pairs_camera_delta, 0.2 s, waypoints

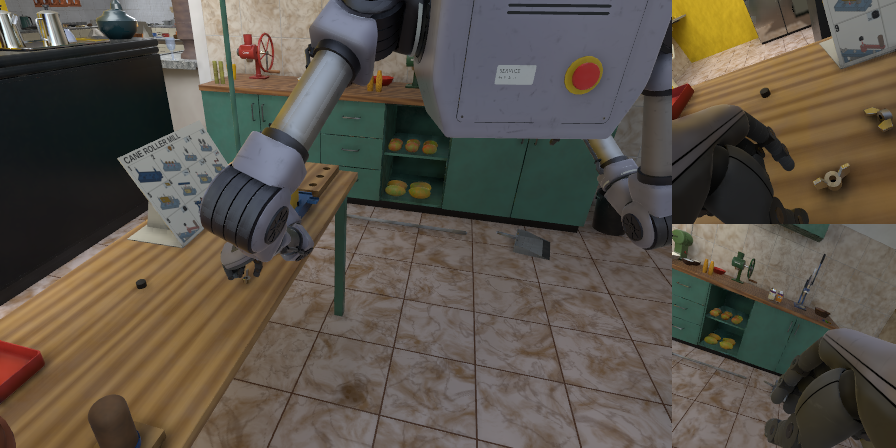R 600 -238 1122, -15 62 77, 42 -66 62, 14, tips 15 32 124, 22 61 125, 5 61 125, -11 40 66, -27 38 60. L -221 116 991, 2 72 69, 100 1 -4, 23, tips 15 -20 124, 23 -72 126, 5 -43 74, -11 -40 66, -27 -38 59. Base. Camera 645, 1 -88 -48

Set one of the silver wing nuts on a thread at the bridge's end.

R: position x=+0 y=+0 z=+0 thumb thumb_x=+0 thumb_y=+0 thumb_z=+0 index index_x=+0 index_y=+0 index_z=+0 ring ring_x=+0 ring_y=+0 ring_z=+0 little little_x=+0 little_y=+0 little_z=-1 | L: position x=+0 y=+0 z=+3 rotation rx=+6.7 ry=-4.5 rz=-4.9 grip=-1 thumb thumb_x=+0 thumb_y=+0 thumb_z=+0 index index_x=-1 index_y=+1 index_z=+0 middle middle_x=+0 middle_y=+0 middle_z=+0 ring ring_x=+0 ring_y=+0 ring_z=+0 little little_x=+0 little_y=+0 little_z=+0 | base forward=+0 left=+0 turn_left=+0.0
